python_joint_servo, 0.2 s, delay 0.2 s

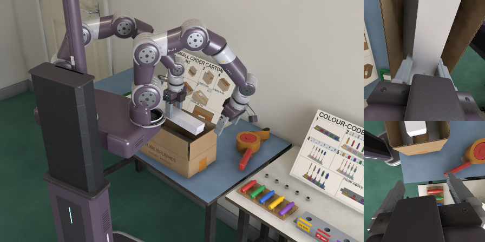R joints 56 2 59 81 18 55 -146, 276 -406 1032, 7 35 -93, 98 -21 -1, 94. L joints -52 28 42 71 -5 43 -46, 332 -137 979, 2 8 -100, -98 21 0, 48. Torso joints 803. Base. Camera -1112 -998 2014, 73 42 -54, 50 -87 0
right.servo_j([0.973, 0.032, 1.029, 1.412, 0.315, 0.954, -2.557])
right.gripper.move(0.094)
left.servo_j([-0.908, 0.491, 0.724, 1.238, -0.091, 0.743, -0.806])
left.gripper.move(0.048)
torso.move(0.803)
base.move(0.000, 0.000, 0.000)

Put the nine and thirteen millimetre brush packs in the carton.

right.servo_j([0.971, 0.031, 1.029, 1.413, 0.315, 0.954, -2.555])
left.servo_j([-0.905, 0.621, 0.758, 1.174, -0.030, 0.607, -0.853])
left.gripper.move(0.046)
base.move(0.000, 0.000, 0.001)
